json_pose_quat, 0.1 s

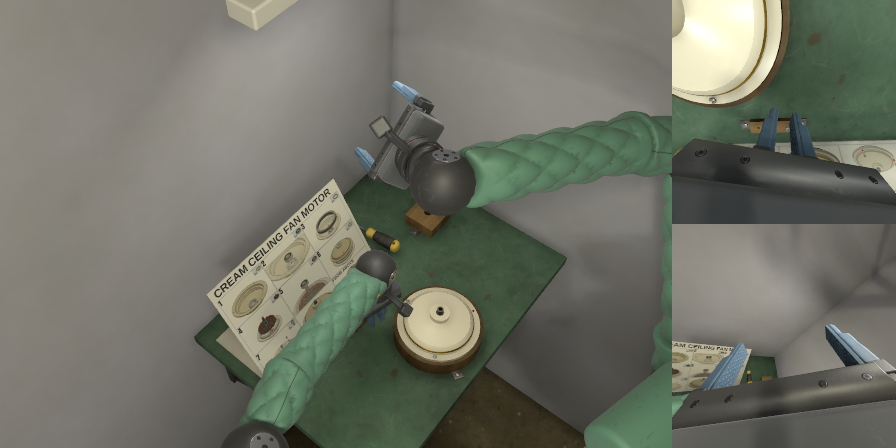R 661 41 1616, 89 -35 -31, -2 -69 72, 110. L 680 31 945, -1 0 -100, 15 99 0, 18. Camera 117 604 2392, 46 -39 -80, -68 -73 -4
{"right": {"position": [0.661, 0.041, 1.616], "rotation": [0.340, 0.785, 0.195, 0.480], "gripper": 0.110}, "left": {"position": [0.680, 0.031, 0.945], "rotation": [0.005, -0.073, -0.997, -0.001], "gripper": 0.018}}

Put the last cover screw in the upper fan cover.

{"right": {"position": [0.660, 0.041, 1.616]}, "left": {"position": [0.710, 0.038, 0.931], "rotation": [0.002, 0.001, -1.000, 0.003]}}
